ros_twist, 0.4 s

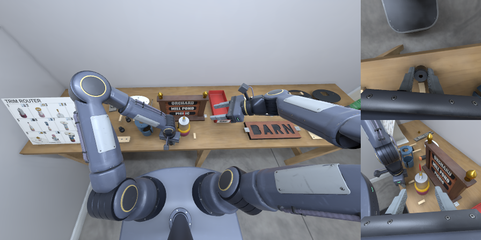R 371 -183 288, 33 71 -62, 91 -42 0, 60. L 344 36 26, 0 0 -100, 26 97 0, 27. Base. Head -3 56. Camera 44 -5 729, 55 -3 -83, -6 -100 0

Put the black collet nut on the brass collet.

right_twist: {linear: {x: 0.000, y: 0.000, z: 0.000}, angular: {x: 0.00, y: 0.00, z: 0.00}}
right_gripper: {position: 0.060}
left_twist: {linear: {x: 0.004, y: -0.003, z: 0.166}, angular: {x: 0.00, y: 0.00, z: 0.26}}
left_gripper: {position: 0.000}
cmd_vel: {linear: {x: 0.000, y: 0.000}, angular: {z: 0.000}}
head: {pan: 0.00, tilt: 0.00}
